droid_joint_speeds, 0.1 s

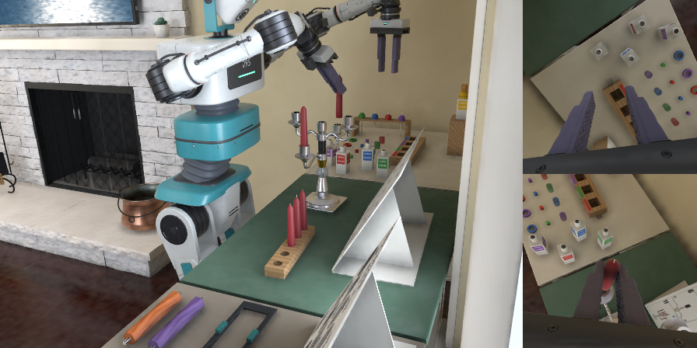R joints 112 -7 -86 100 -100 65 58, 346 239 1129, 33 51 -79, 84 -54 0, 17. L joints 128 67 -107 79 -79 111 -101, 441 481 1158, 0 0 -100, -92 39 0, 44. Torso joints 398. Base. Camera 857 -1291 1426, -44 83 -34, 89 45 -5

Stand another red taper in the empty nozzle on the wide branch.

[-0.01, -0.06, -0.04, -0.03, -0.04, -0.04, -0.02, 0.91, 0.00, 0.02, 0.00, 0.00, -0.01, 0.00, -0.02, 0.66, 0.000, 0.000, 0.000, 0.00]
